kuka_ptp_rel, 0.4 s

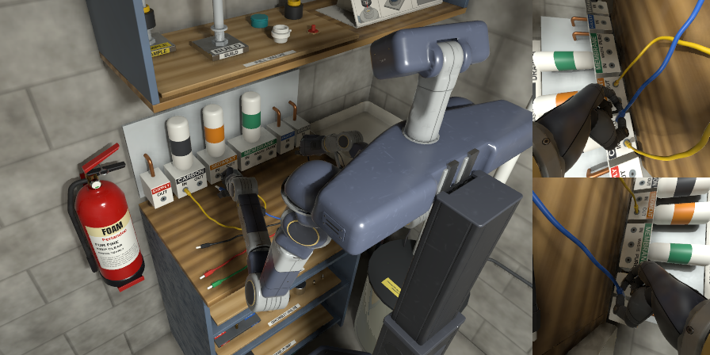R joints 35 17 -33 87 26 -47 -80, 606 -247 93, 61 -40 -68, 54 84 0, 2, tips 18 35 106, 18 58 108, 6 45 62, -10 43 55, -22 42 50. L joints 30 19 -50 90 7 -46 -51, 597 133 99, 62 38 -68, -52 85 0, 1, tips 17 -35 106, 20 -57 109, 6 -45 62, -10 -43 56, -22 -42 51. Torso joints 717. Base. Camera -330 622 1040, 62 -45 -65, -58 -82 1

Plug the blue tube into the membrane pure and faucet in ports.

R: PTP_REL {A1 2.35, A2 9.07, A3 -1.43, A4 -10.57, A5 23.52, A6 -5.91, A7 -22.86}
R: GRIP(0.0)
L: PTP_REL {A1 -7.45, A2 10.45, A3 -3.52, A4 -8.30, A5 14.48, A6 3.08, A7 -6.68}
L: GRIP(0.5)
L: SET_thumb({thumb_x 0.2, thumb_y -4.6, thumb_z -2.9})
L: SET_index({index_x 1.3, index_y 3.8, index_z -3.2})
